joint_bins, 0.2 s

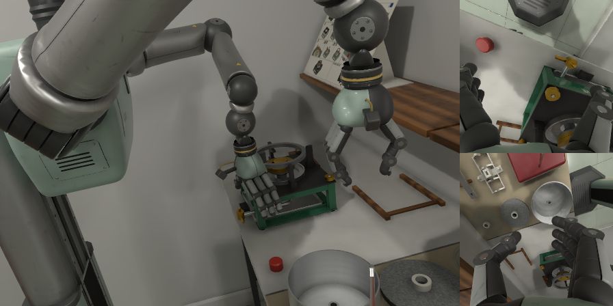R joints 130 35 -129 107 -67 27 -8, 522 -221 1145, 0 0 -100, -96 26 0, 51, tips 0 -35 145, 23 33 146, 0 34 147, -23 33 147. L joints 92 31 -117 123 -66 -13 106, 381 131 925, 1 0 -100, -28 96 0, 126, tips 0 95 132, 23 -92 134, 0 -93 134, -23 -93 134. Torso joints 840. Base. Camera 243 -747 1448, 10 92 -38, 97 -17 -17

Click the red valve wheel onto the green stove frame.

128 128 128 128 128 128 128 104 128 128 128 128 128 128 128 128 128 128 128 128 128 128 128 128 128 128 128 255 128 128 128 128 128 128 128 128 128 128 128 128 128 128 128 128
